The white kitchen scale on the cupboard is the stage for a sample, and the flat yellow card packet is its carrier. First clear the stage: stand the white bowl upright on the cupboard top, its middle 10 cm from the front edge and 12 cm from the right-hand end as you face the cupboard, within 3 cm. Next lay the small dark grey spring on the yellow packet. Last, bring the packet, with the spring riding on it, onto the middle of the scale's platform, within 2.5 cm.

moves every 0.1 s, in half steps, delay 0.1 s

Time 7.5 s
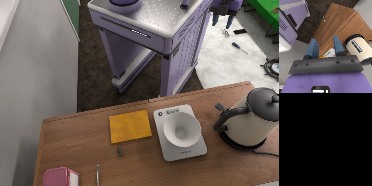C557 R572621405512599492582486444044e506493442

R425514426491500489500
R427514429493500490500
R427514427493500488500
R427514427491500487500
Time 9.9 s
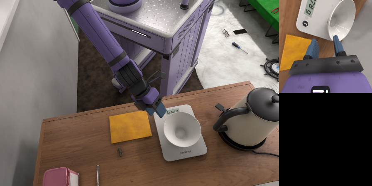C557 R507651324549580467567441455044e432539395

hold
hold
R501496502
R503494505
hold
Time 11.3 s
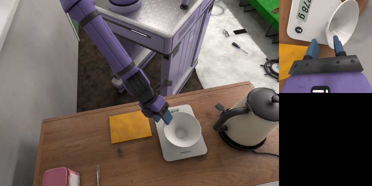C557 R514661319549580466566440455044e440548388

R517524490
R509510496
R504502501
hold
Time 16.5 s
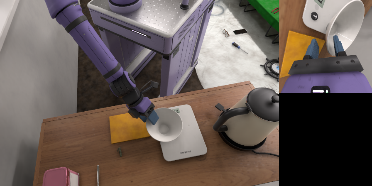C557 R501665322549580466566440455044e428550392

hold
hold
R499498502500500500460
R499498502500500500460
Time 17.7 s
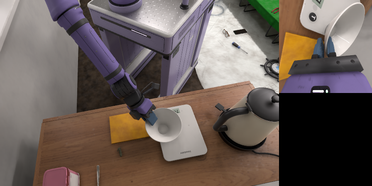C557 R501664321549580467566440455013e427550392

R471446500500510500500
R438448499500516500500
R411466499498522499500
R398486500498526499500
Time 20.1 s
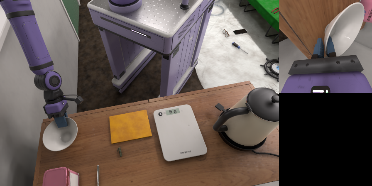C557 R407669320510580441515440421013e395547413

hold
R502500501500500500525
hold
hold
hold
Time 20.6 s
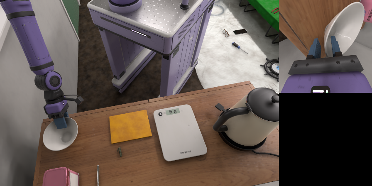C557 R407670320510580441515440421038e395547413

R500490508
R496474520502502499500
R495454532504508499500
R498438543506512502500
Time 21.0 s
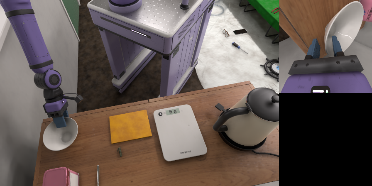C557 R406666323510581442514441420038e396541415

R514442531508516500500
R534462506513526499500
R554482480517532499500
R562490466517532499500
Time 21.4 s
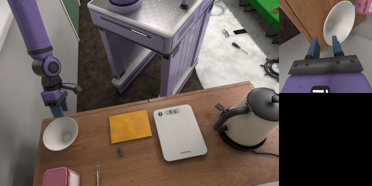C557 R411657327501585447501447415038e416527410

R562496464515534498500
R565498463515534498500e648504441
R567500461517534499500e642514449
R565500461516534496500e633524457
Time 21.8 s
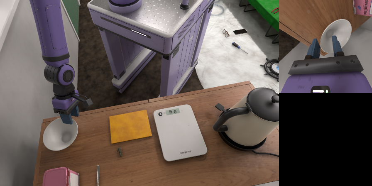C557 R424656319492591459477458412038e446527398

R567498463514532496500e623530465
R567498463514532496500e608534471
R567498463514534494500
R569498462514534494500
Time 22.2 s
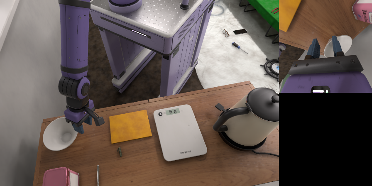C557 R438656310487595472454469417038e470534392

R566498465512532493500
R566500465511532491500
R565500463512532489500
R565500463512534489500
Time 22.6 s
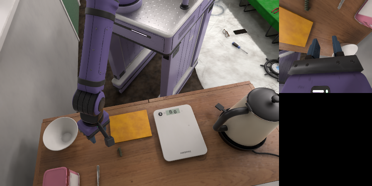C557 R451656303488598483435479426038e480541389

R559510469511534491500
R553528474511532491500
R539546480510530488500
R526562489508528488500
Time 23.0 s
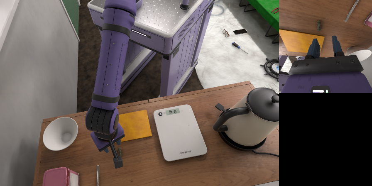C557 R464660295493600495418491444038e486554384

R514564496505524491500
R506552500502518492500
R504532501501510496500
R501512502
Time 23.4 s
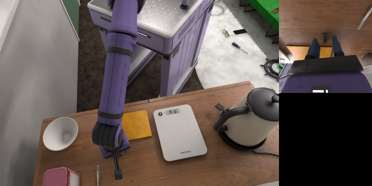C557 R468674294500600501408500460038e484569380

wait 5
R499498502
hold
hold
R499496502
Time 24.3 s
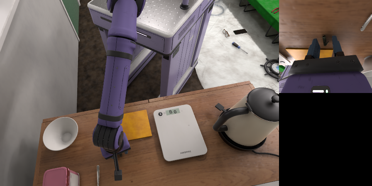C557 R468674294500600501408500461038e484569380

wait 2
R499502504498506499500
R500504508498510499500
R501506511500510500500
R502506507500508500500
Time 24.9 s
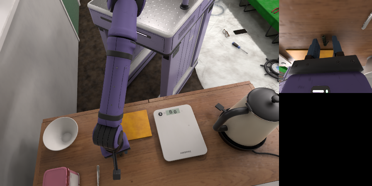C557 R468675294500600500406500465038e484569380

R500508506500506500500
R499508504
R499508502
R499510502
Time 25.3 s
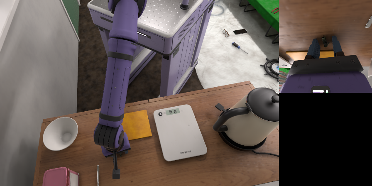C557 R468678295500600500405500468038e485570380

R499498502
hold
hold
R501498502
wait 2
R501496502500502500462
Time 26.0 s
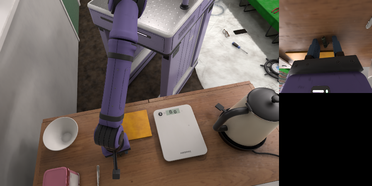C557 R468678295500600500405500468038e485570380

R501494502
R499492502
hold
hold
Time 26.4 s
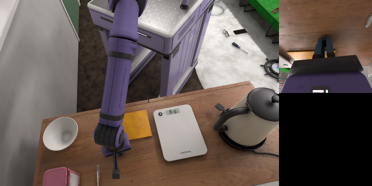C557 R468677295500600500405500469010e485569380

hold
R499484502498494499500
R499468502498484499500
R501452504500474500500
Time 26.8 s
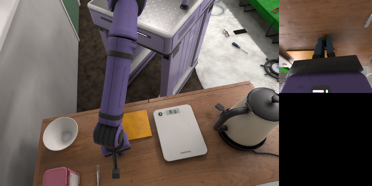C557 R468674295500600499407500464010e485567381

R504446507500466500500
R506458516500464500500
R507476525500462500500
R510490532500462500500
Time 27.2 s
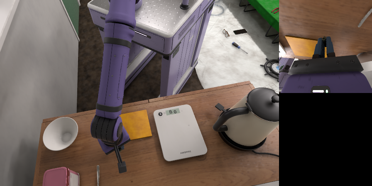C557 R469666298500600499419500441010e484557383

R509496534500462500500
R511498534500462500500
R509498534500462500500
R511498534500462500500
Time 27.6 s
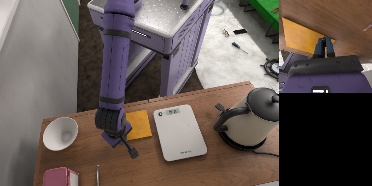C557 R471666305500600499440500420010e484551385

R508498536500462500500
R511498534500462500500
R509498534502462501500
R511498534502462501500
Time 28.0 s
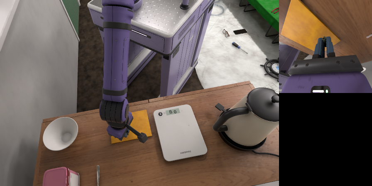C557 R473667312500600500465500406010e482545387

R511500534500462500500
R511498532500464500500
R510500532501464498500
R507512527501462498500
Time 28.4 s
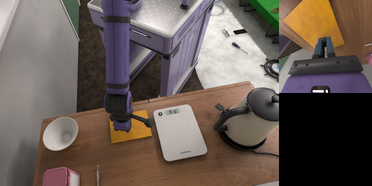C557 R476667318500600500489500401010e481541389

R505524518500464500500
R504530509500470500500
R501528504500476500500
R499522502500486500500
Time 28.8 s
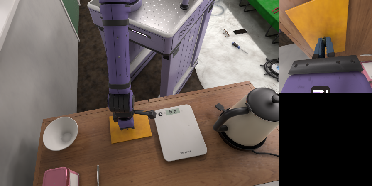C557 R476672321500600500514500401010e478542388

R499514502
R499504502498500499500
R499500502
hold
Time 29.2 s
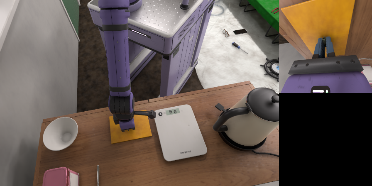C557 R476675321501600499518499402010e477544387

hold
R499500502500500500540
R499500502500500500540
R499500502500500500540
R499498502500500500528
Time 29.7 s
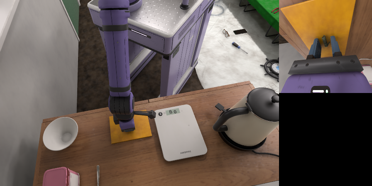C557 R476675321500600500518499402050e477545387

hold
hold
R502496501
hold
R501500502
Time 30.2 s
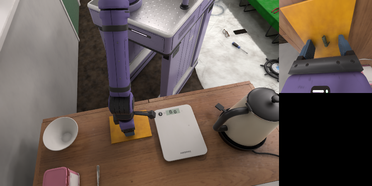C557 R476675321500600500519500402070e477545387

R499506502
R499508502
R499498502
hold
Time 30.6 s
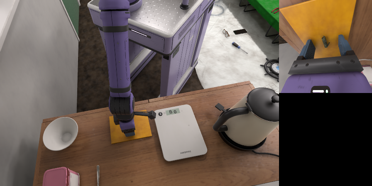C557 R476676321500600500518500402070e478545387

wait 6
R499500502
R499502504500504500500
R498502508500508500500
R494502513500514500500
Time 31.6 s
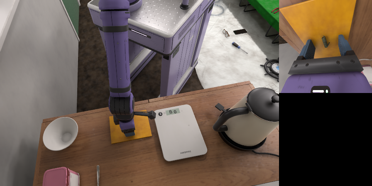C557 R476676321500600500517500401070e478545387

R493502519500522500500
R491502523500528500500
R488502526500532500500
R486502527500534500500
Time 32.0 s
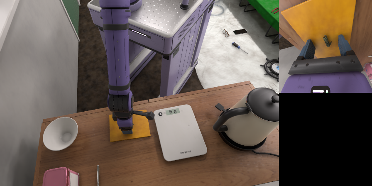C557 R475676324500600499503499400070e479543388

R486502527500534500500
R486502527500536500500
R486502525499536502500
R486502525500536500500
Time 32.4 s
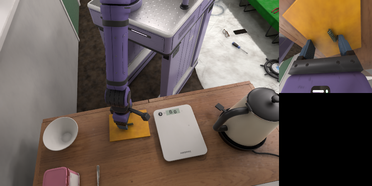C557 R472676330500600499474499404070e481540389

R486502525500536500500
R486500525499534502500
R488500526499534502500
R488500526500534500500
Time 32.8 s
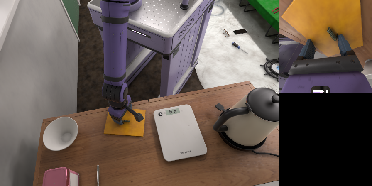C557 R469676335500600499449499414070e482538390

R486502525500534500500
R487502523499532502500
R492500521499528502500
R494500515499520502500
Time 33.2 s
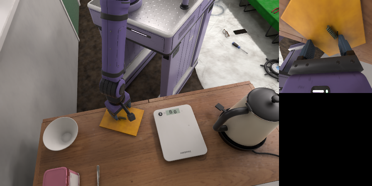C557 R466676339500600500431500427070e483537391

R495502509500512500500
R496502507500506500500
hold
hold
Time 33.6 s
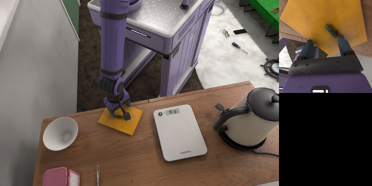C557 R465676342500600499423500436070e483536392

hold
R501500504501502502500
R502502507499506502500
R504502509500510500500
R505502512500516500500
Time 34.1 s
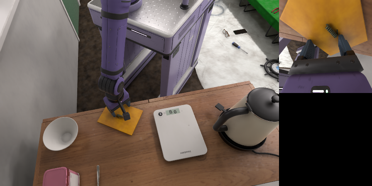C557 R465676342500600499422499438069e484536392

R508500517499522502500
R509502519499526502500
R505502518499528502500
R505502518499530502500
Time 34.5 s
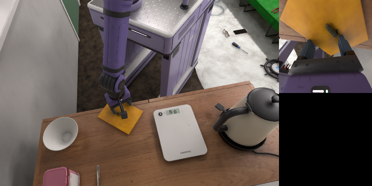C557 R466676345500600499412499453070e487535393

R507500519499526502500
R506502514501520502500
R504502509502516501500
R504502507500512500500
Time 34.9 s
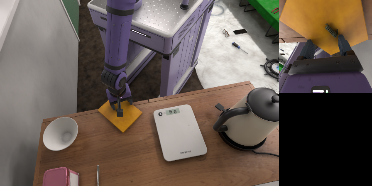C557 R467676349499600500404499471069e489535394

hold
hold
R503500503
R499496502
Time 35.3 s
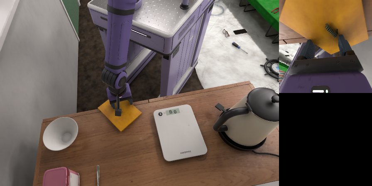C557 R467676349500600499403500475070e489535394

R500486500495494503500
R502470499491490504500
R500454500482484505500
R493448502476478505500
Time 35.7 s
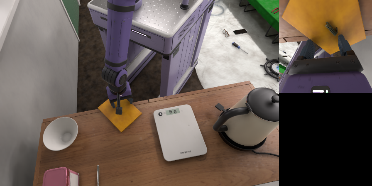C557 R467672349498600494405496470070e488529397

R484462506473476507500
R474482509473476509500
R469492512473474509500
R469492512473474507500
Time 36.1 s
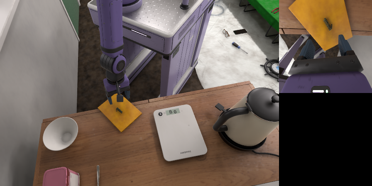C557 R463666350495596474412483455070e467520401

R469492512473474507500
R472492511473476507500e386510513
R473494513473476507500e399514512
R473494513471474506500e402520514
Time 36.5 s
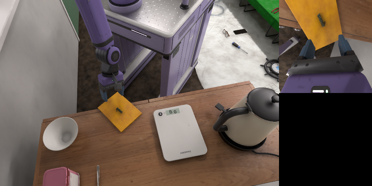C557 R457665352496590457422470445070e447521403

R471494513471474506500e413522514
R471494514473476507500
R473494515473476507500
R475492514471474506500
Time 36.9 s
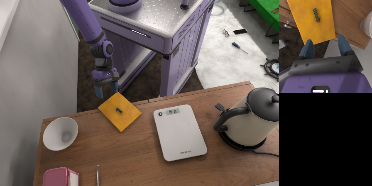C557 R450663355502577437437452439070e424526407

R475494514471474506500
R476496512473476507500
R480502511473476507500
R485506510473476507500
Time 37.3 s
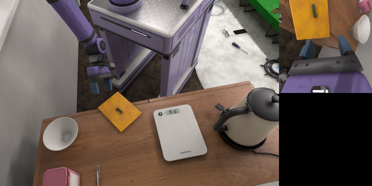C557 R444663357511563423452436440070e410533410

R489510509473476507500
R493512509471474506500e456552500
R495514509471474506500
R495516509473474509500
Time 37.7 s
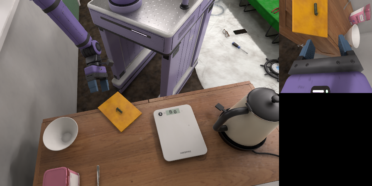C557 R442665359524547415466422447070e401544410

R498516508473476509500
R498516508473476507500
R497518510473474507500
R497516510473474507500
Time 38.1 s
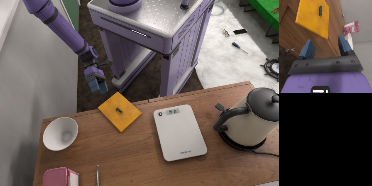C557 R441669360536533413478412458070e395552410

R497516510471476506500
R499516510471476506500e487548494
R499516510473476509500
R500516506473474509500
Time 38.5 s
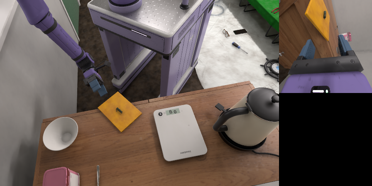C557 R441673363553515416491403477070e390565409

R509514496473474507500
R523510486475476507500
R526506482479482507500
R521504485486488504500
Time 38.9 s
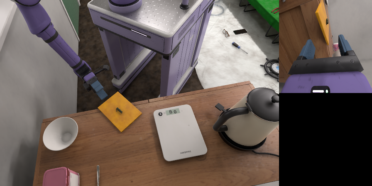C557 R443676362565504425499400493070e391572407

R513500491491494502500
hold
R500498500500500500500
hold
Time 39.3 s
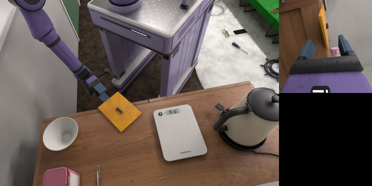C557 R445677359570500428501400500070e392575405

R502498499500500500460
R509500492
R518500480
R525500472502498501500
R528498468
